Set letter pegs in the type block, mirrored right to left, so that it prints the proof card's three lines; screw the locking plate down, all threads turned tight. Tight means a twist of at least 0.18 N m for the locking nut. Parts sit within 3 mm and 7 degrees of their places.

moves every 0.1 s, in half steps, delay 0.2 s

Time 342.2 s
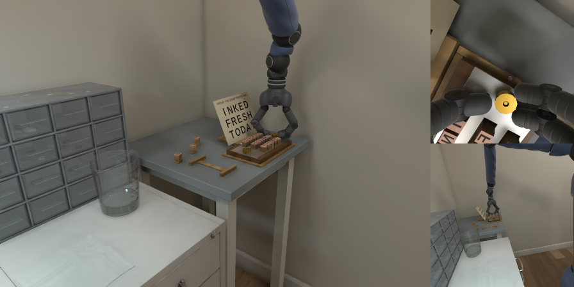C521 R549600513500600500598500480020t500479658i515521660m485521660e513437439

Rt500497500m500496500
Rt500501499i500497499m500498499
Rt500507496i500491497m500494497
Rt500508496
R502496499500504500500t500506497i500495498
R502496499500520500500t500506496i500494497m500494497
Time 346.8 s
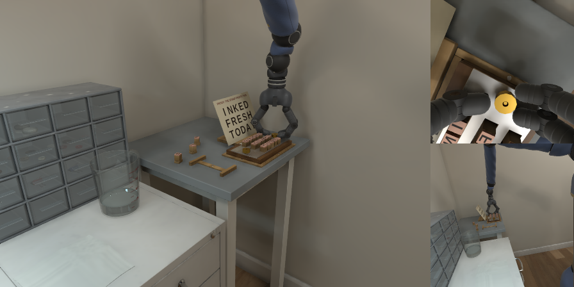C521 R549600513500600500597500477025t500475658i515523660m485523660e514436439

hold
hold
Rt500505500i500495500m500495500
hold
Ri500495500m500495500
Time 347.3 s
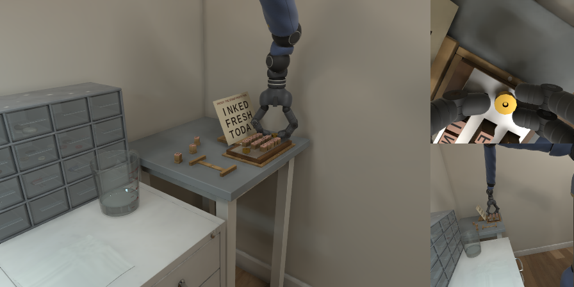C521 R549600513500600500598500478025t500475658i515523660m485523660e514436439

Rt500503500i500495500m500495500
Rt500503500i500495500m500501500
Rt500501499i500498499m500498499
Rt500507495i500494496m500493496
Rt500509494i500492495m500489495
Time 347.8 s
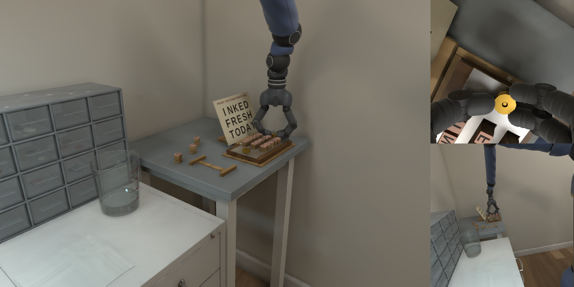C521 R549600514500600500598500478014t500481659i515516661m485518660e514436439

R501496497500510500500m500491496
R501494497500526500500t500510495i500491496m500489496
R501494497500538500500t500512494i500490495m500488495
R501496497500542500500t500513493i500489495m500487494
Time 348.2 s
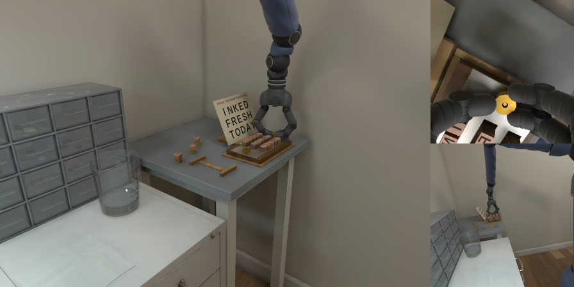C521 R549600514500600500596500473012t500482657i515515659m485517659e514436439

R502496499502542499500t500514492i500489494m500486493
R501496497503542501500
R499496496501538502500i500491495m500485492
R499498496500526500500
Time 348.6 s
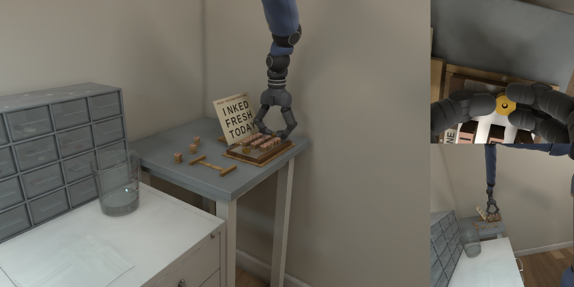C521 R549600514500600500584500446010t500482657i515512659m485518660e517434439

R499498496500518500500
R498498494502516499500i500495497m500484492
R498498494502514499500
R498496494500514500500
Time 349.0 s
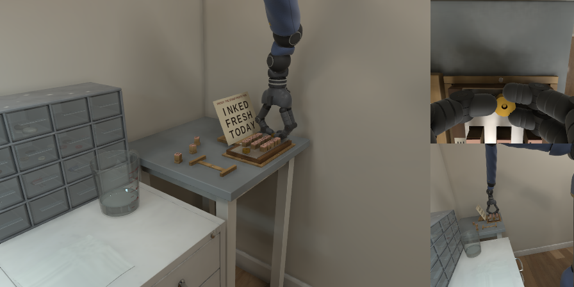C521 R549600514499600500573500432009t500483657i515510658m485518660e519433440

R498498494500512500500
R498498494
hold
Rm500483491
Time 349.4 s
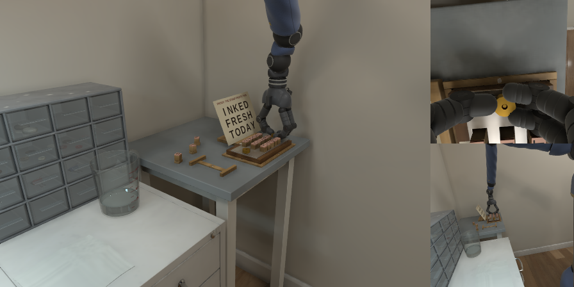C521 R549600514500600500567500426008t500483657i515510658m485518660e520432440

hold
R498498494500510500500
R498498494500524500500
R498498494502526499500
R498498494502516499500
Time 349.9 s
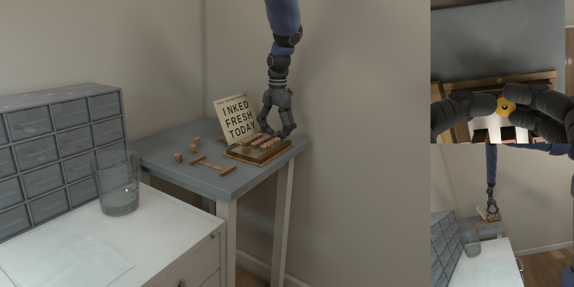C521 R549600514500600500563500423008t500483657i515509658m485518660e520432440

hold
hold
R501496497500500500500i500497498m500483490
hold
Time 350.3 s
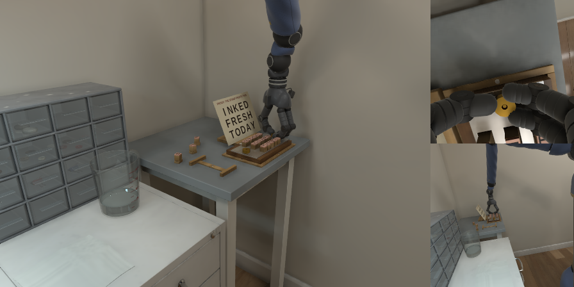C521 R550600514500600500556500417008t500483657i515509658m485518660e521431440

hold
hold
R501496497500500500500
hold
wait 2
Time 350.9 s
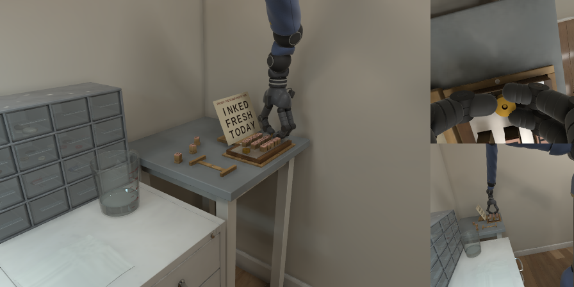C521 R550600514500600500556500417008t500483657i515509658m485518660e521431440

Rt500512493i500498499
Rt500506497i500499500m500491496
Rt500499500i500500499m500499500
Rt500498500i500502500m500501500
Rt500497500i500503500m500502500
Rt500497500i500504500m500503499
Rt500495501i500510501m500505499
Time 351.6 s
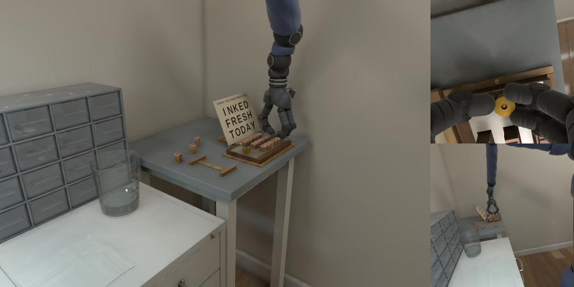C521 R550600514500600500556500417013t500481657i515511658m485520661e522431440

Ri500512501
Rt500498501i500509501m500502500
Ri500503501m500499500
Rm500498500
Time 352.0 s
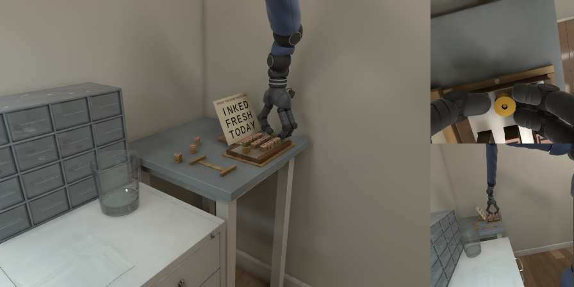C521 R550600514500600500556500417025t500476658i515521659m485524660e522431440

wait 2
R499498496500496500500
R497496495500486500500
R497496495500462500500
R497496495500432500500
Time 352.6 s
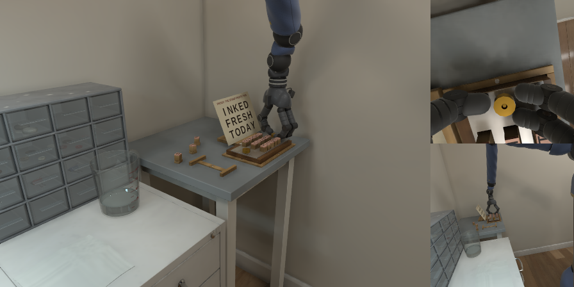C521 R550600514500600500557500418025t500476658i515523660m485523660e521431440

R499498496499414498500
R499498496499408498500
R501498497500432500500
hold
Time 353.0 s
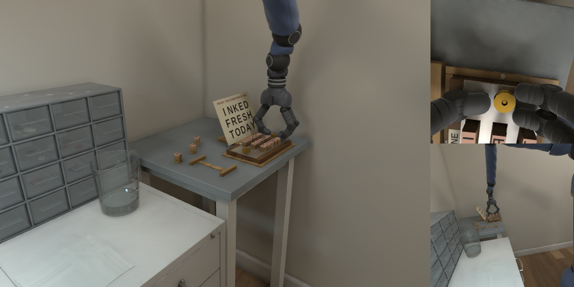C521 R549600513500600500587500450025t500476658i515523660m485523660e516434439

R502498499500494500500
hold
hold
Ri500499500m500499500
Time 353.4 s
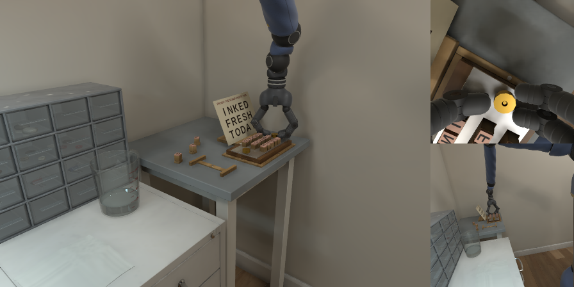C521 R549600513501600500598499479025t500476658i515523660m485523660e514436438

Rt500505500i500495500m500495500
hold
Ri500495500m500495500
Rt500503500i500495500m500495500
Rt500498500i500499500m500495500
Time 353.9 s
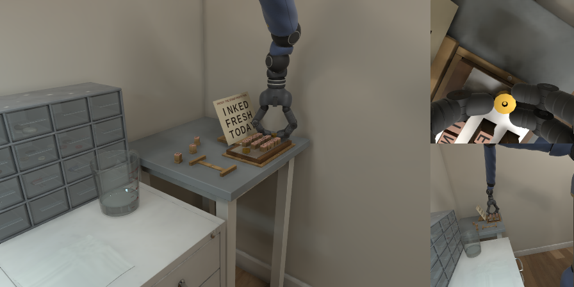C521 R549600513501600500598499479016t500480659i515519660m485519660e514436438

Rt500502498i500498498m500498498
Rt500508495i500493496m500494496
Rt500514492i500489494m500490494
R499496498501510502500t500509495i500492496m500493496
R499496498501528502500t500510495i500491496m500491496
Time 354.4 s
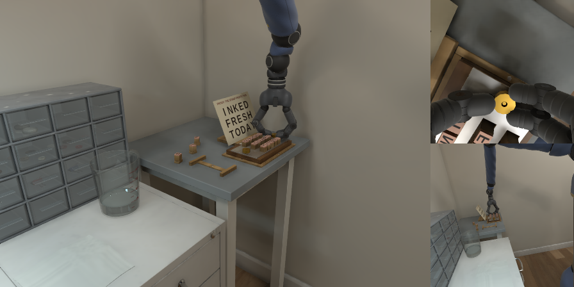C521 R549600513500600500598500479012t500482657i515516659m485516659e514436438

R499496498499538503500m500490496
R500496500501542502500t500512494i500490496m500489495
R502498499500542500500t500513493i500489495m500487493
R502498499500544500500t500514492m500486492
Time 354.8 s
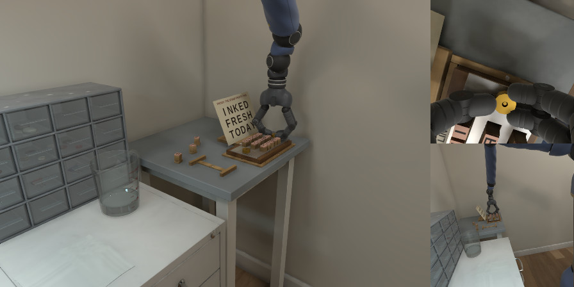C521 R549600514499600500591501459011t500482657i515515659m485516660e516435439

R501498497500536500500m500485492
R499498496500526500500
R499498496500518500500
R499498496502516499500
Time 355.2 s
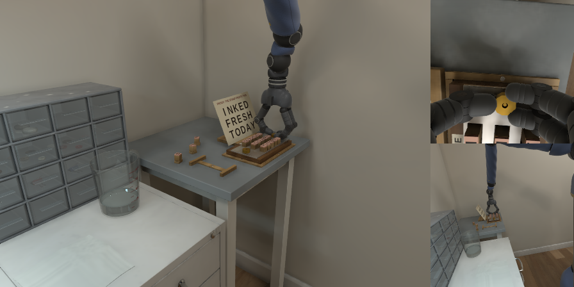C521 R549600514499600500577501436010t500482657i515512659m485518660e519433440

R499498496502514499500
R497498495500514500500
R498498494500512500500
Rt500514493i500495496m500483491
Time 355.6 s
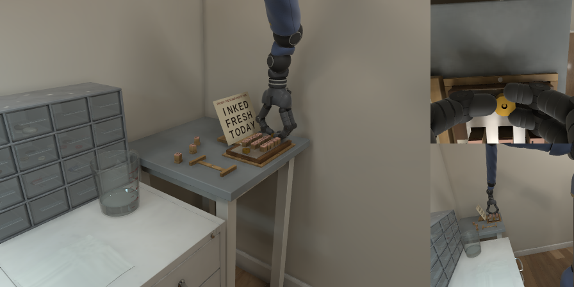C521 R549600514499600500569501428009t500483657i515511658m485518660e520432440

hold
hold
R498498494502516499500
R499498496502528499500
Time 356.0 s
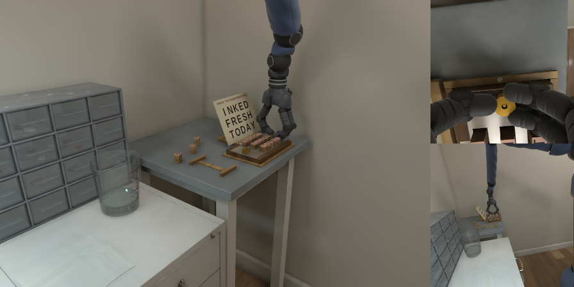C521 R549600514499600500567501425009t500483657i515510658m485517660e521432440

R498498494502522499500
R498498494
hold
Ri500496499
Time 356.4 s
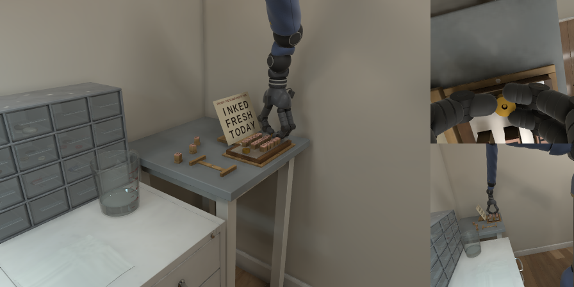C521 R549600514499600501556501417008t500483657i515510658m485517660e522431440

R499496498500500500500
hold
R501498497
Rm500482490
R501498497500500500500
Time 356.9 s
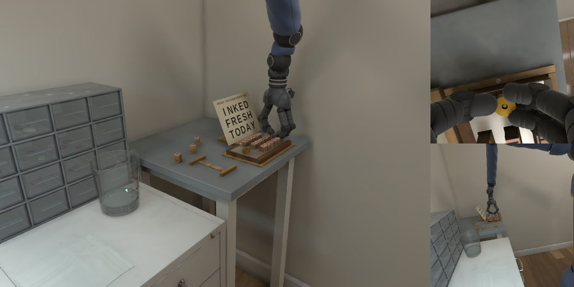C521 R549600514499600500556501417008t500483657i515510658m485518660e522431440

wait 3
Rt500513493i500497499m500483490
Rt500506497i500499500m500491496
Rt500499500i500501500m500499500
Rt500498500i500502500m500501500
Rt500498500i500503500m500502500
R499498498t500497500i500504500m500503499
Rt500495500i500510501m500505499
Rt500495500i500512501m500505499
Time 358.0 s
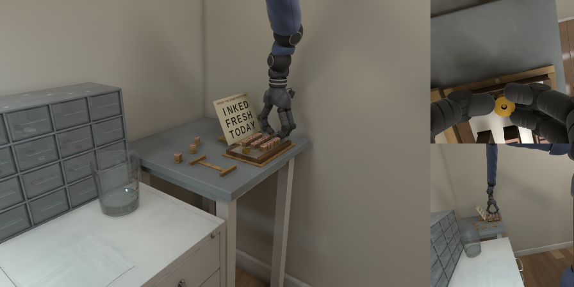C521 R550600514499600500556501417013t500480658i515511658m485520661e522431440

Rt500498501i500511502m500503500
Ri500504501m500499500
Ri500500501
Ri500498500
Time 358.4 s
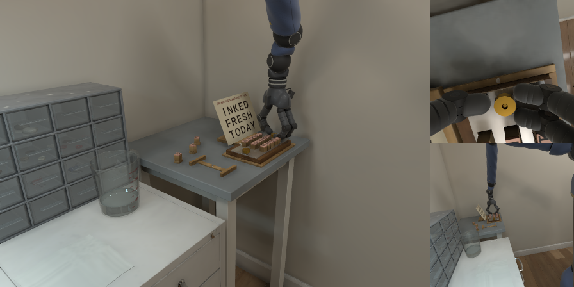C521 R549600514499600500556501417027t500475658i515524660m485525660e522431440

R501496497
R499496496501496502500i500499500
R498496494500486500500
R497496495499462498500
R495496496499432498500
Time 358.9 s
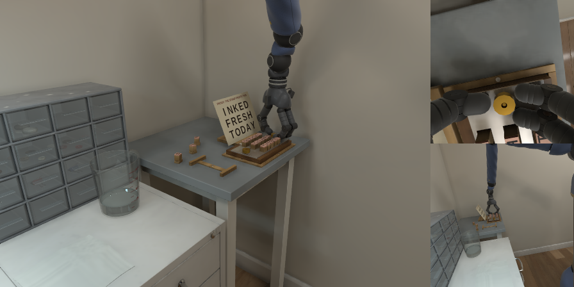C521 R549600514499600501558501419025t500476659i515523660m485523660e522431440

R498498497500414500500
R499498496500410500500
R502498496500432500500
R502498496500468500500
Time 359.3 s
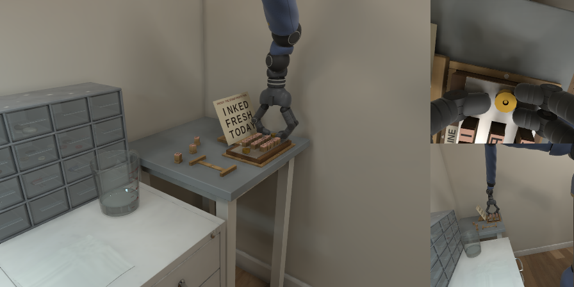C521 R548600514499600500591501458025t500476659i515522660m485523660e517434439

R502500499
hold
hold
hold
